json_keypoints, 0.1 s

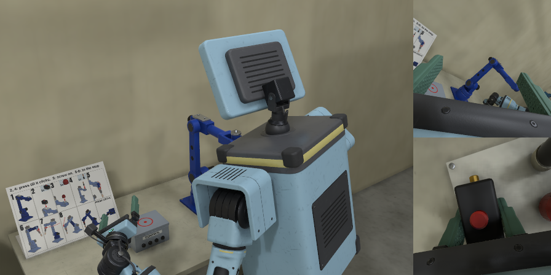R 425 -583 32, -14 -39 -91, -93 36 -2, 44. L 407 301 417, 66 -72 19, -68 -47 56, 110. Base. Camera -490 1024 1133, 56 -73 -39, -80 -61 -1
{"right": {"points": [441.9, -536.0, 140.8, 454.9, -595.0, 32.3, 395.5, -571.8, 31.3]}, "left": {"points": [327.1, 387.9, 394.0, 362.7, 270.4, 453.6, 450.7, 331.7, 380.2]}, "base": [0.0, 0.0, 0.000]}

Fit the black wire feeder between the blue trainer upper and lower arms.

{"right": {"points": [441.8, -536.9, 169.8, 450.4, -594.1, 61.3, 400.3, -574.5, 60.3]}, "left": {"points": [326.8, 388.1, 394.7, 362.4, 270.4, 453.9, 450.4, 331.9, 380.6]}, "base": [0.0, 0.1, 0.000]}
